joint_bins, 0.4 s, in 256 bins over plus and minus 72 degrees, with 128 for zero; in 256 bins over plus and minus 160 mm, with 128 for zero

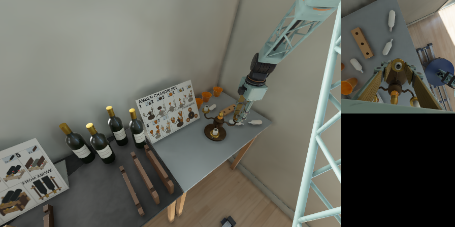R joints 0 39 105 0 36 70, 784 2 160, -1 0 -100, -94 -34 1, 50. Torso joints 146. Base. Camera 59 233 780, 69 20 -69, 28 -96 0

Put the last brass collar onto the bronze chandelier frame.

128 130 129 128 126 128 68 128 128 128 128
